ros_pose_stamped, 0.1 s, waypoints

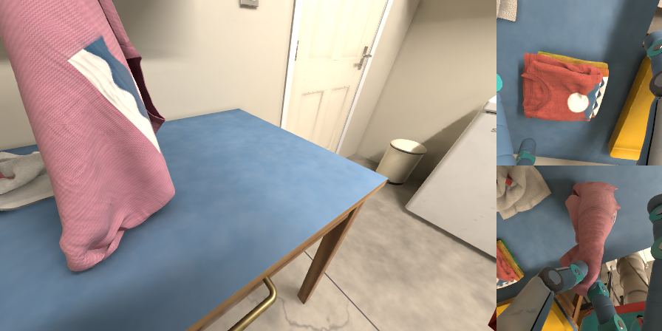R 448 6 445, 15 15 -98, -92 -35 -20, 0, tips 0 1 123, 75 0 122, 0 10 126, -83 0 119. L 379 411 318, 0 0 -100, -51 -86 0, 126, tips 0 73 123, 93 0 112, 0 -72 123, -93 0 112. Base. Head -29 34. Camera 154 -42 246, 72 -39 -57, -48 -88 0
right_pose: {position: {x: 0.4483, y: 0.0057, z: 0.4454}, orientation: {x: -0.820, y: 0.562, z: -0.021, w: 0.104}}
right_gripper: {position: 0.0000}
right_thumb: {thumb_x: 0.0000, thumb_y: 0.0008, thumb_z: 0.1228}
right_index: {index_x: 0.0751, index_y: 0.0000, index_z: 0.1222}
right_middle: {middle_x: 0.0000, middle_y: 0.0102, middle_z: 0.1262}
right_ring: {ring_x: -0.0829, ring_y: 0.0000, ring_z: 0.1189}
left_pose: {position: {x: 0.3789, y: 0.4110, z: 0.3182}, orientation: {x: -0.965, y: 0.262, z: 0.001, w: 0.000}}
left_gripper: {position: 0.1261}
left_thumb: {thumb_x: 0.0000, thumb_y: 0.0728, thumb_z: 0.1230}
left_index: {index_x: 0.0927, index_y: 0.0000, index_z: 0.1116}
left_middle: {middle_x: 0.0000, middle_y: -0.0725, middle_z: 0.1228}
left_ring: {ring_x: -0.0928, ring_y: 0.0000, ring_z: 0.1116}
base: {forward: 0.0000, left: 0.0000, turn_left: 0.000}
head: {pan: -0.499, tilt: 0.601}

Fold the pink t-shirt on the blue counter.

right_pose: {position: {x: 0.4324, y: -0.0409, z: 0.4058}, orientation: {x: -0.821, y: 0.560, z: -0.021, w: 0.107}}
right_thumb: {thumb_x: 0.0000, thumb_y: 0.0276, thumb_z: 0.0996}
right_index: {index_x: 0.0750, index_y: 0.0000, index_z: 0.1223}
right_middle: {middle_x: 0.0000, middle_y: -0.0320, middle_z: 0.0856}
right_ring: {ring_x: -0.0849, ring_y: 0.0000, ring_z: 0.1172}
left_pose: {position: {x: 0.3789, y: 0.4107, z: 0.3183}, orientation: {x: -0.966, y: 0.260, z: 0.004, w: 0.001}}
left_thumb: {thumb_x: 0.0000, thumb_y: 0.0725, thumb_z: 0.1228}
left_index: {index_x: 0.0959, index_y: 0.0000, index_z: 0.1085}
left_middle: {middle_x: 0.0000, middle_y: -0.0724, middle_z: 0.1229}
left_ring: {ring_x: -0.0959, ring_y: 0.0000, ring_z: 0.1084}
head: {pan: -0.491, tilt: 0.591}
